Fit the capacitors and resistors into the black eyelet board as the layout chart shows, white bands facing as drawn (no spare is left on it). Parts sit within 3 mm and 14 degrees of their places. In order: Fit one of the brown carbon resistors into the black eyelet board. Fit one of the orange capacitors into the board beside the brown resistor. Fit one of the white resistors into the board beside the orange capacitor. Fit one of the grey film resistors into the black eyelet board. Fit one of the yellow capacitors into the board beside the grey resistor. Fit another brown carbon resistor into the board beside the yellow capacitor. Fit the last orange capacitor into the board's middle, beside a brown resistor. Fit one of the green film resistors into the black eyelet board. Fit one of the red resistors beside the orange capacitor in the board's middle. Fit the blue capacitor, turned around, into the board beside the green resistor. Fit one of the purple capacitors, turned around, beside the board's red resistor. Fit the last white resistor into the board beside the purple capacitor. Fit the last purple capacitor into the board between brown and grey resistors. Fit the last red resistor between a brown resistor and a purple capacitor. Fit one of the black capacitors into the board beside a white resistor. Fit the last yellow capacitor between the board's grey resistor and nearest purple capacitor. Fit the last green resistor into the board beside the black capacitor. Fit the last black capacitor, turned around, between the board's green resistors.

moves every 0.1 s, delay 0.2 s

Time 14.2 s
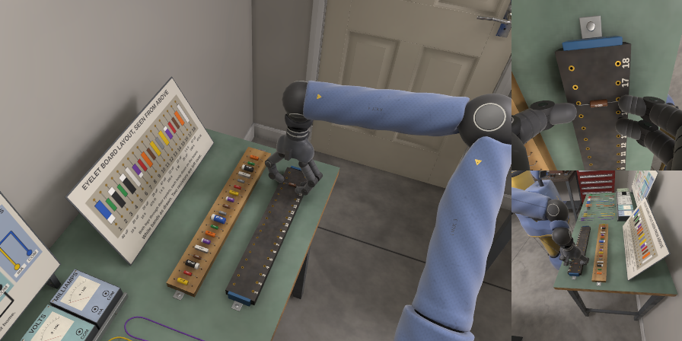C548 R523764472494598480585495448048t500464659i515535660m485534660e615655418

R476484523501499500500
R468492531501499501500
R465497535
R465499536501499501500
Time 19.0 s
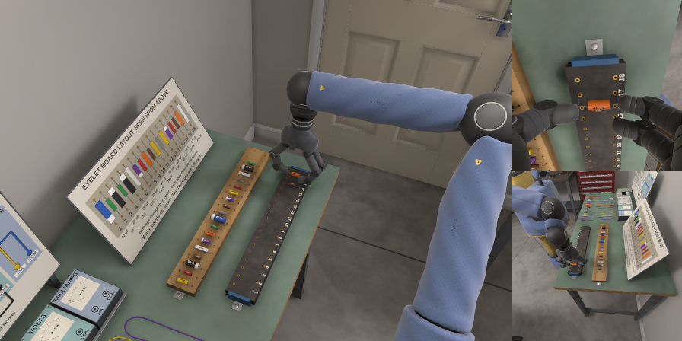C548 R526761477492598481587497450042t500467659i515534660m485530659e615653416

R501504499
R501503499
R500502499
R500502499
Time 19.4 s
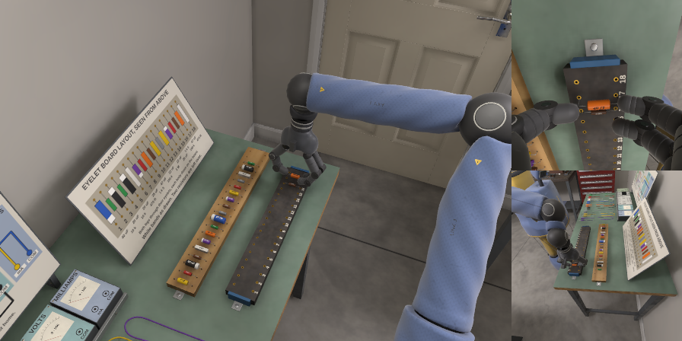C548 R526763477492598481587497450042t500467659i515534660m485530659e615654417

R501503499
R501503499
R501502499
hold
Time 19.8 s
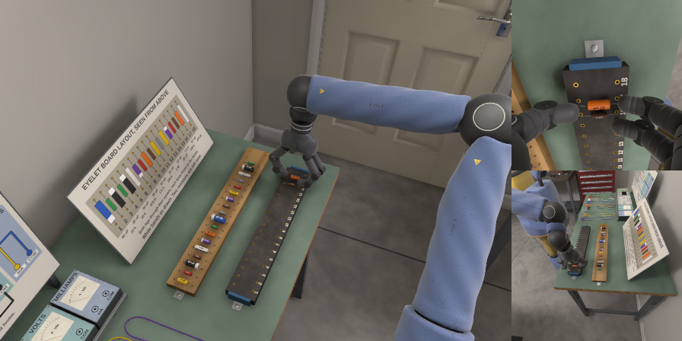C548 R526765477492598481587497450042t500467659i515534660m485530659e615655418

R500499498
hold
hold
hold
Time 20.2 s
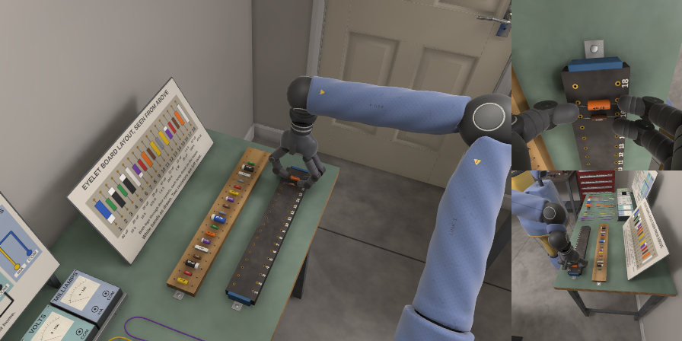C548 R526765477492598481587497450042t500467659i515534660m485530659e616656418

Rt500502499i500498499
Rt500501500i500499500
Rt500498500i500502501m500502500
Rt500497500i500503503m500503500
Rt500496500i500502502m500504500
Ri500499499
Rt500499500
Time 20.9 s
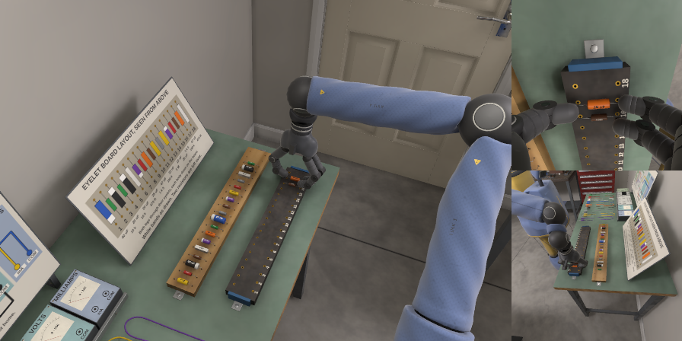C548 R526765477492598481587497450046t500466659i515536662m485532659e616656418

Rm500501501
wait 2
R500493499
R498487499
R491482500
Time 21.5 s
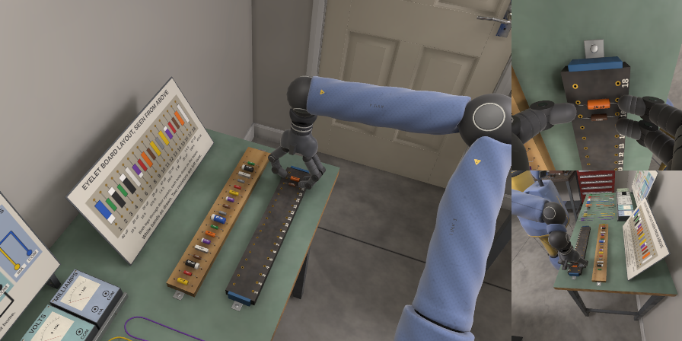C548 R526765477492598481587497450048t500464659i515534661m485535660e615655418

R482480501
R467485503
R456492505
R451497506
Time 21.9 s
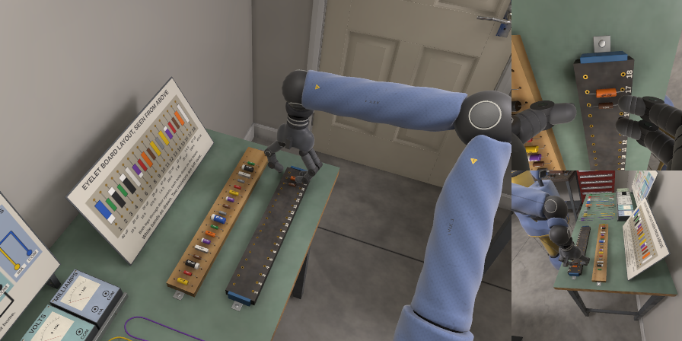C548 R520758478492598481587497450048t500464659i515534661m485535660e607651418

R452499505
R454503505501500501500
R458507504
R472513502
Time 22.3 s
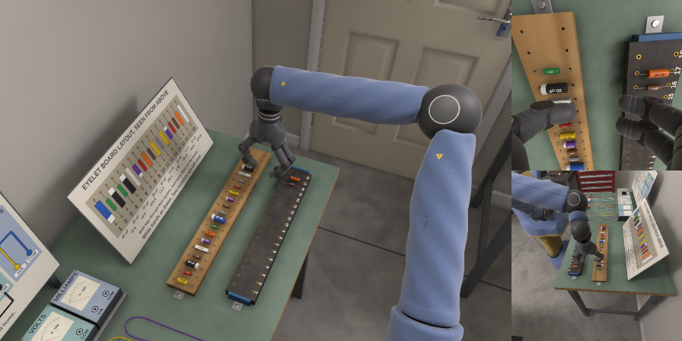C548 R499758481493598480587496450048t500464659i515534661m485534660e587651422

R486517501
R496513500
R499507499
R500503498
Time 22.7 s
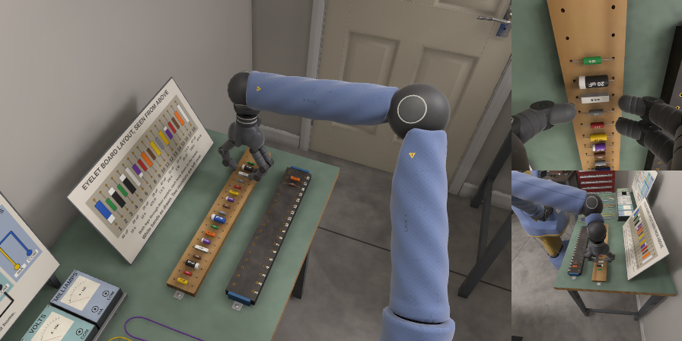C548 R488764482493598481587496450048t500464659i515534661m485534660e581655425

R501503498
hold
R501500499
hold
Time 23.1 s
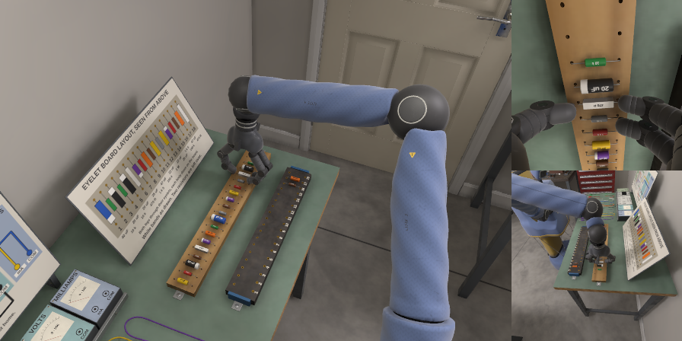C548 R487767482492598481587497450048t500464659i515534660m485534660e582656426

hold
Rt500504500i500497500m500496500
Rt500501500i500499499m500499499
Rt500502499i500497499m500498499
Rt500502499m500499499
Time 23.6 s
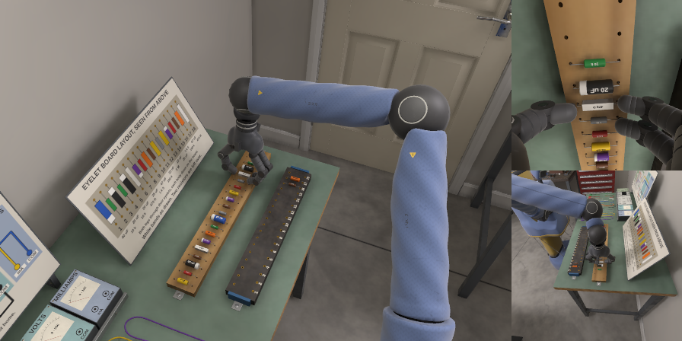C548 R488767482492598481587497450044t500466659i515533660m485532660e582656427

Rt500504499i500496500m500497500
R500498499
Rt500503499i500495499
R500496499
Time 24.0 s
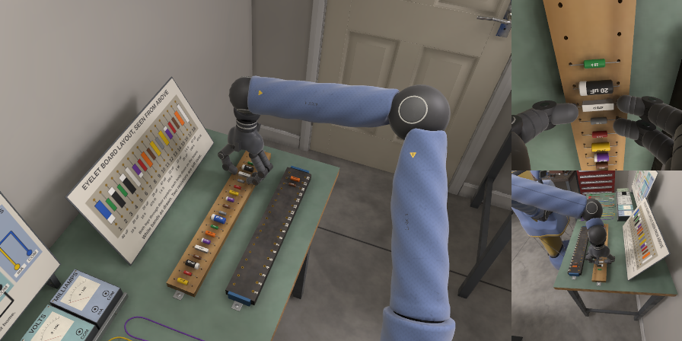C548 R488767482492598481587497450042t500467659i515533660m485530659e582656427

R500494499
R500490499
R501487499
R503483498
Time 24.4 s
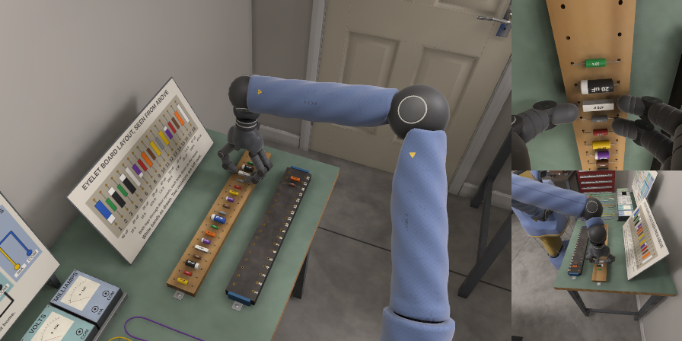C548 R487765482492598481587497450042t500467659i515533660m485530660e581655426

R508480498
R521478499e512495494
R536480499
R546487499
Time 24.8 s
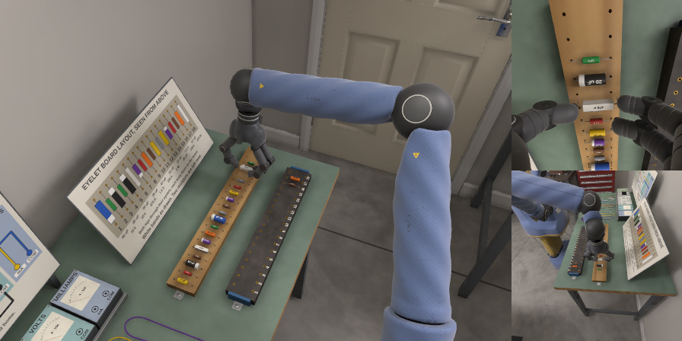C548 R492757482492598482587498450042t500467659i515533660m485530660e585652422

R549494499
R550499499
R549501499
R543506499
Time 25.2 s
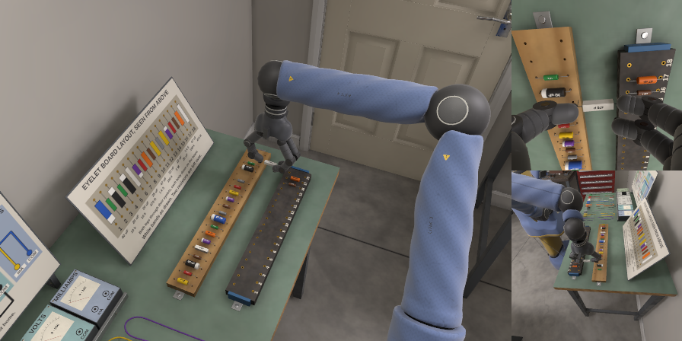C548 R510754482491598482587498450042t500467659i515533660m485530660e597651419

R535510499
R521513499
R509512499
R502508499
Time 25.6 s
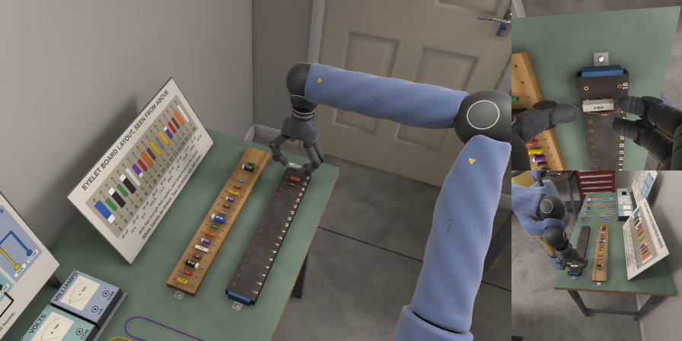C548 R528759483491598481587498450042t500467659i515533660m485530660e612652416

hold
R501498498
hold
hold
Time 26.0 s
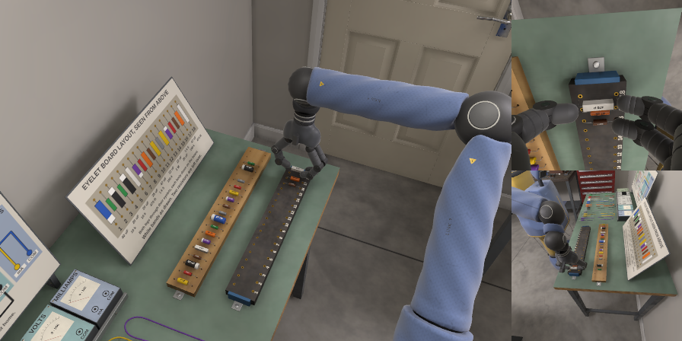C548 R528761483492598481587497450042t500467659i515533660m485530660e613653417

hold
R500501499500500499500
R500503499499500498500
R500503499
R501503499
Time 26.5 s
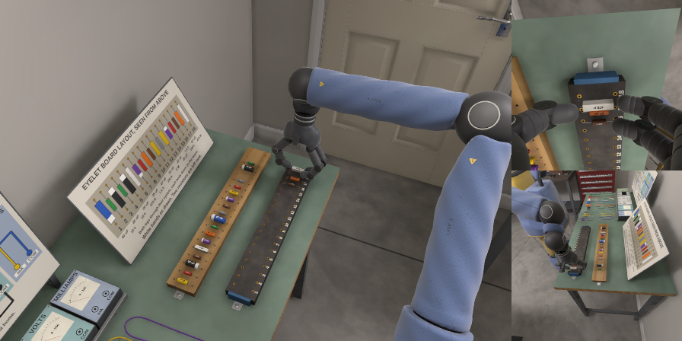C548 R528762482493598481587496450042t500467659i515533660m485530660e611653417

R501502498
R501502498
R500503499
R500503500
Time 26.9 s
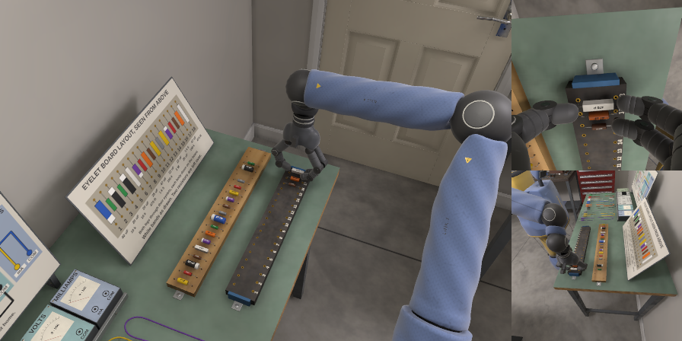C548 R528764482494598480587495450042t500467659i515533660m485530660e611654418

R501502499
R501500498
hold
hold
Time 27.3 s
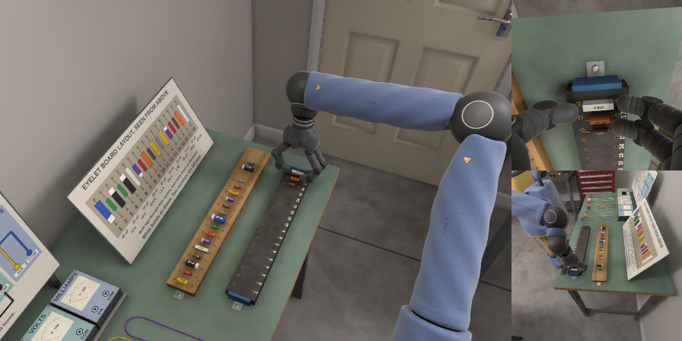C548 R528766483494598480587495450042t500467659i515533660m485530660e611655419

R500499499t500501500i500496499
Ri500499500
Rt500499500i500501500m500501500
Rt500498500i500503501m500503500
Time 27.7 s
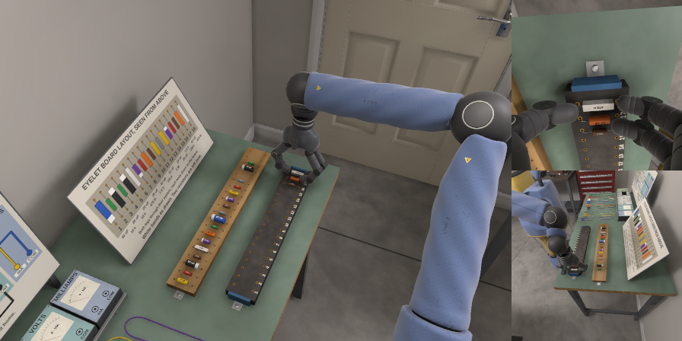C548 R528766483494598480587495450042t500467659i515533661m485530660e611655419

Rt500497500i500503502
Ri500501500m500504500
Ri500501500
hold
hold
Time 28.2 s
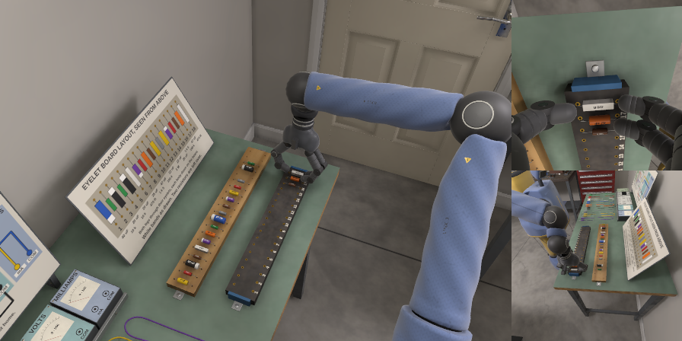C548 R528766483494598480587495450047t500464659i515535661m485533660e611655419

R500492499
R498485498
R488479496i500500499
R477478495
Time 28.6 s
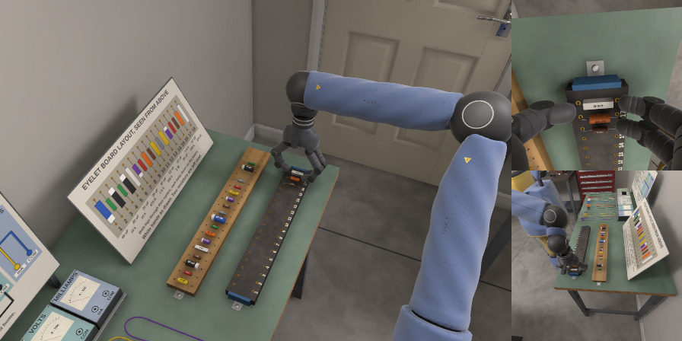C548 R528763483494598480587495450048t500464659i515535661m485534660e610653418

R462485493500500501500
R451493492
R448498492501500501500
R447499491
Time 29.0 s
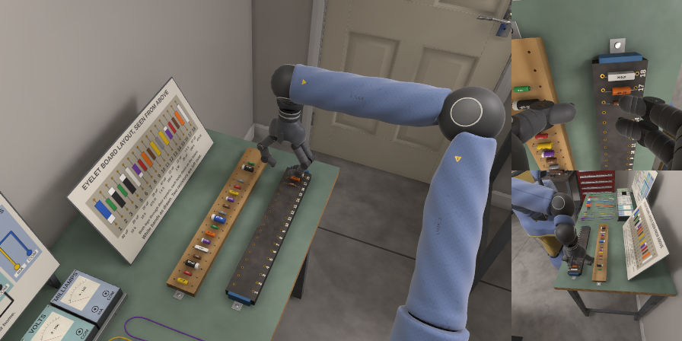C548 R512757480494598480587496450048t500464659i515535660m485534660e599650418

R449502490
R453507491500500502500
R468514494
R483519497
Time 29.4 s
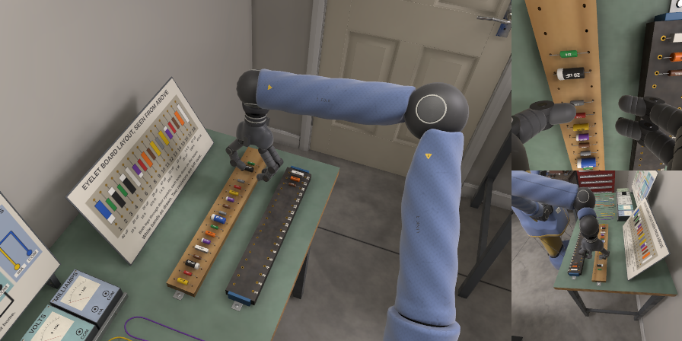C548 R490759477494598481587496451048t500464659i515535660m485534660e584652422

R495515498
R499507498e504512510
R500503498
R500504499
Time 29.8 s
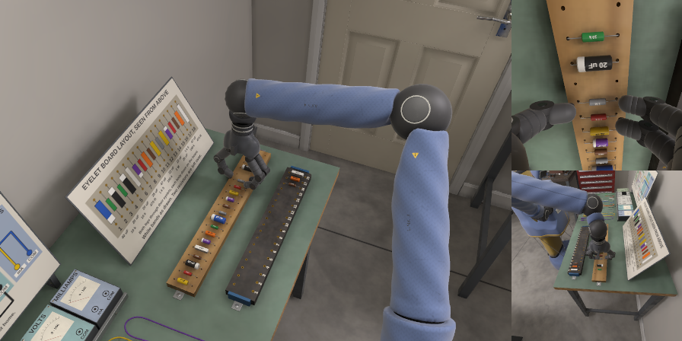C548 R485765476493598481587497451048t500464659i515535660m485534660e583656426

hold
R501500498
R501499498
hold
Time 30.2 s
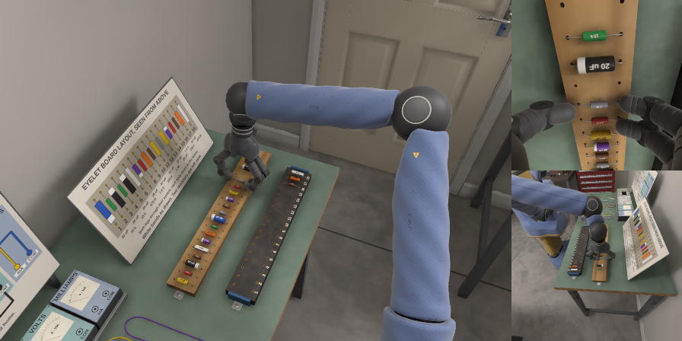C548 R485767476492598481587497451048t500464659i515535660m485534660e583657427

hold
Ri500499500
Rt500503500i500498500m500498500
Ri500497500
Rm500498500
Rt500502499m500498500
Rt500503499i500496500m500497500
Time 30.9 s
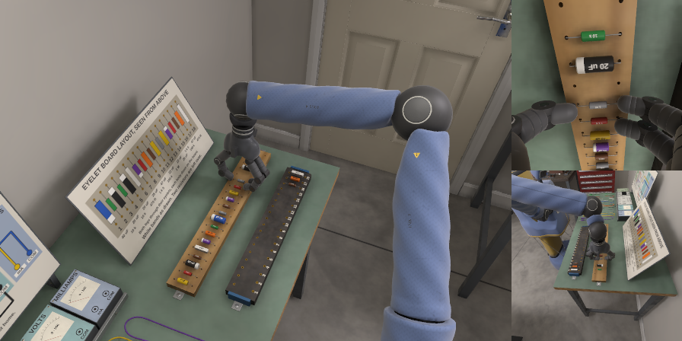C548 R485767476492598481587497450044t500466659i515533660m485533660e584657427

Rt500503499
hold
R500498499m500498500
R500495500
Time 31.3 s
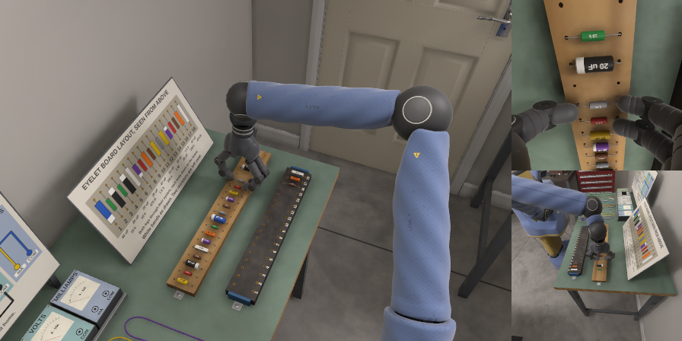C548 R485767476492598481587497450042t500467658i515533660m485530660e583657427

R501492499t500503499i500495498
R501488498
R501485498i500495498
R503481497
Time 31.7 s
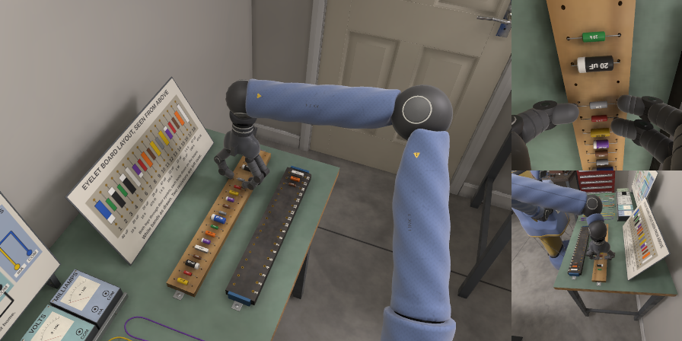C548 R485764476492598481587497451041t500467659i515533661m485529659e583656426

R510479490
R521479480t500502500m500501500
R530483472
R535490468i500496499
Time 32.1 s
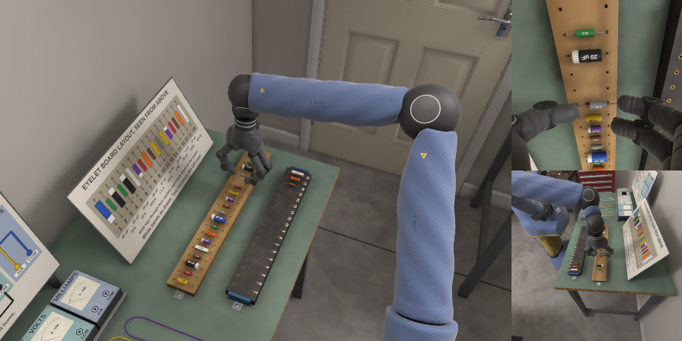C548 R490757472492598481587498450041t500467659i515533660m485529659e589652422

R537497467
R537500466
R534503468
R529508473
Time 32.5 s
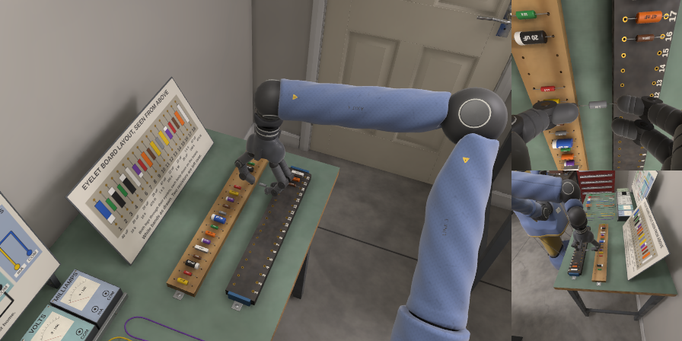C548 R505755458491598482587498450042t500467659i515533660m485529660e611652417

R520512482
R510514490
R503510496
R501504498
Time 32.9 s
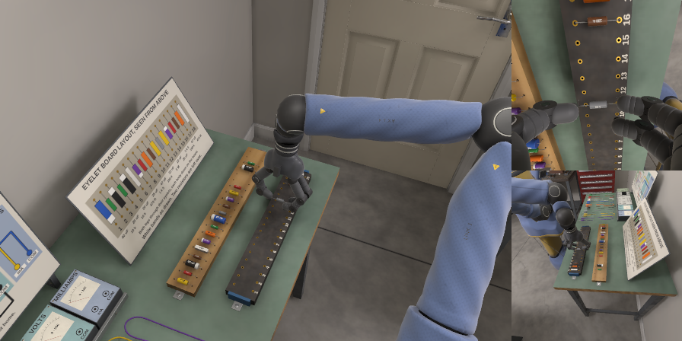C548 R514760450491598481587498450042t500467659i515533660m485529660e622657417

hold
hold
hold
R500500499500500499500
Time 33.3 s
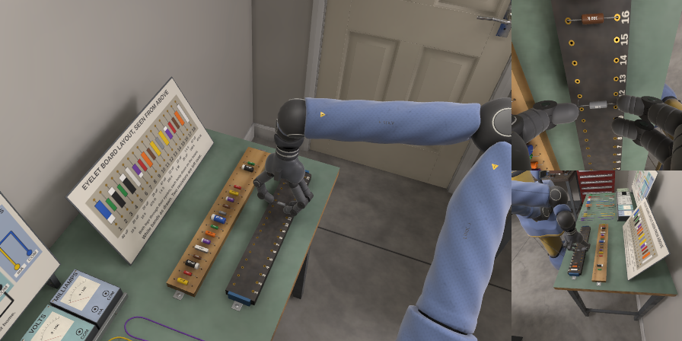C548 R515761450492598481587497450042t500467659i515533660m485529660e622657417

R501503499
R501504498500500499500
R501503498
R500502499
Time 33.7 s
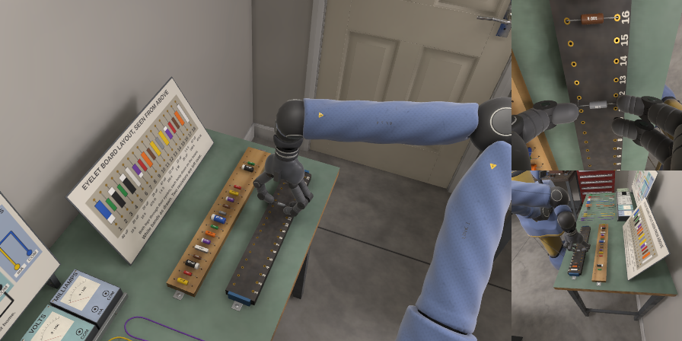C548 R515763450493598481587496450042t500467659i515533660m485529660e621657418

R500502499
R501503499
R501503499
R500502499
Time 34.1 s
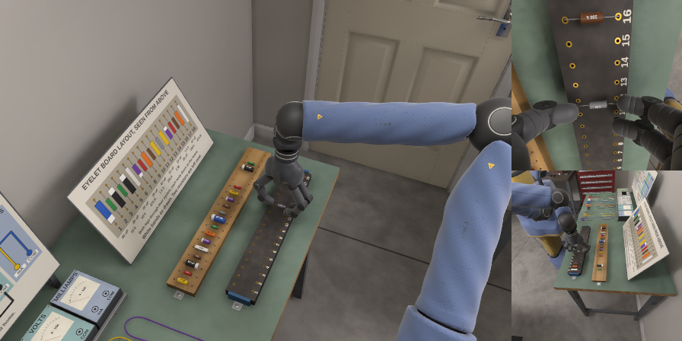C548 R515765450494598481587496450042t500467659i515533660m485529660e621658418

R500501499
hold
hold
hold
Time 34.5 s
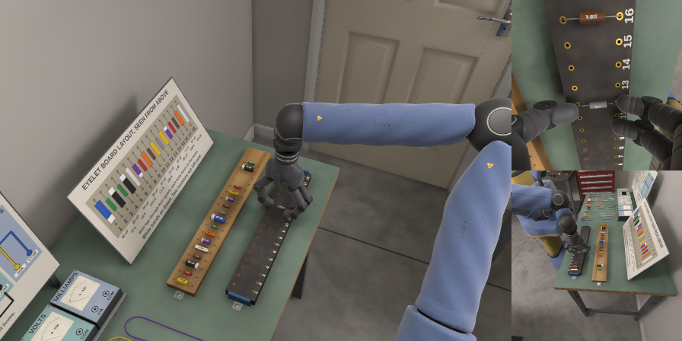C548 R515766450494598481587496450042t500467659i515533660m485529660e621659419

Rt500501499i500498499
Rt500499500i500499500
Rt500498500i500502500m500502500
Rt500497500i500503502m500503500
Rt500497500i500502501m500504500
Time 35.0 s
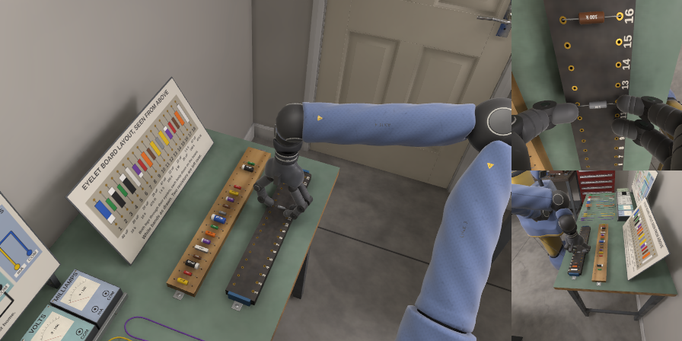C548 R515766450494598481587496450043t500466659i515533660m485530660e621659419

Ri500501499
Rm500502500
hold
Rt500501500
hold
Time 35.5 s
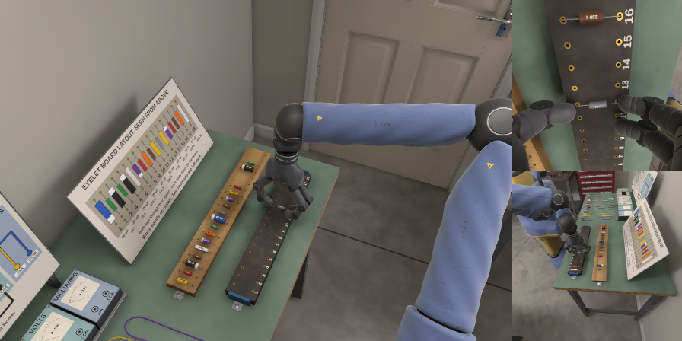C548 R515766450494598481587496450048t500463659i515535660m485534660e621659419

hold
R500493499
R499486499
R493481501
R485480505
R471485511
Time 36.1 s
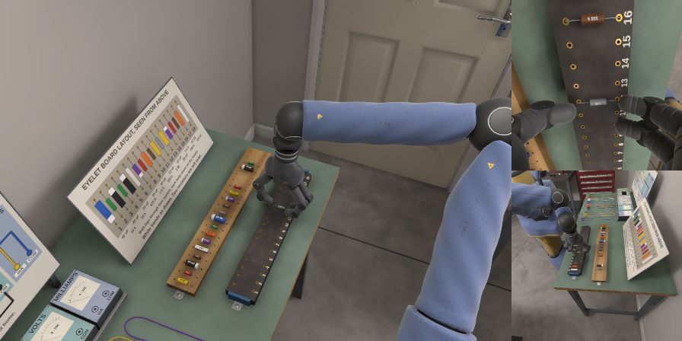C548 R514762450493598481587496450048t500464659i515535660m485534660e619656417

R460491515500500501500
R455496517
R456498517
R458503516
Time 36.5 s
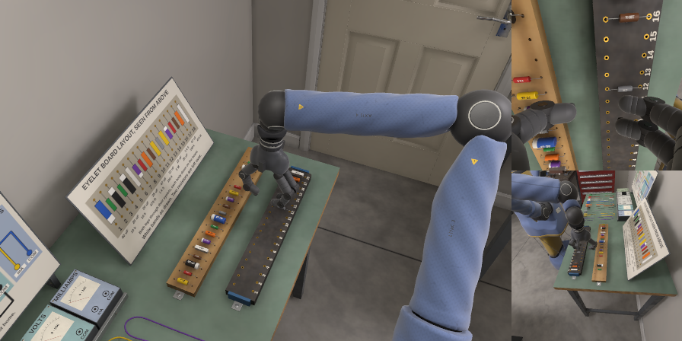C548 R500757456493598481587496451048t500464659i515535660m485534660e602652419

R462508514501500502500
R474513510
R488516505
R496512501
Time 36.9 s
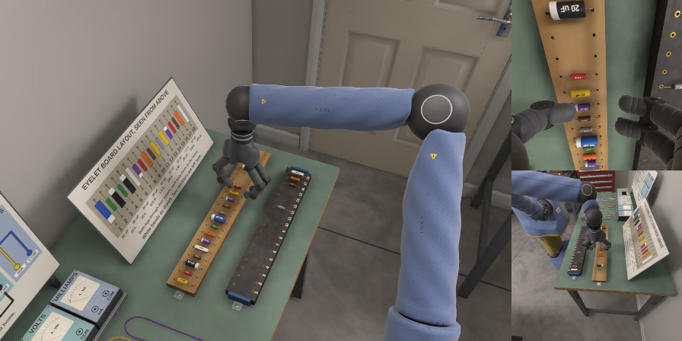C548 R482760463493598481587496451048t500464659i515535660m485534660e585653423

R500507499
R501504499
R501503499
R500502498
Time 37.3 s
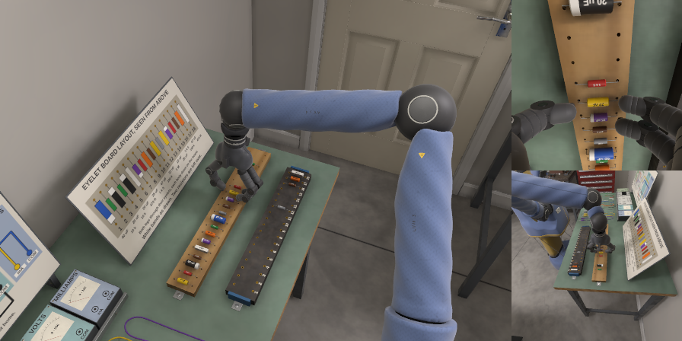C548 R480765464492598481587497451048t500464659i515535660m485534660e585655425

hold
hold
hold
R501499499i500499500
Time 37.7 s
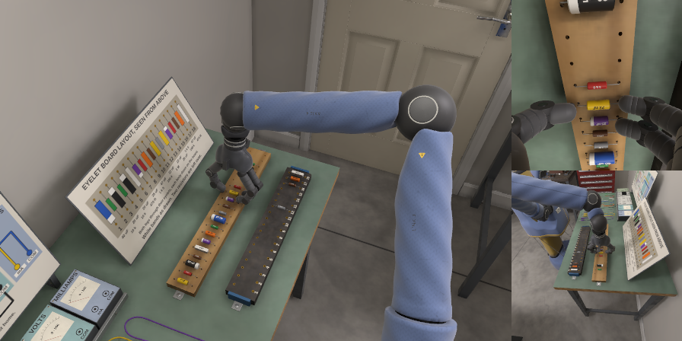C548 R480767464492598481587497451048t500464659i515535660m485534660e585656426

Rt500502500i500498500m500498500
Rt500503499i500496500m500497500
Rt500501500i500499500m500499500
Rt500502499i500498500m500499500
Rt500503499i500499500
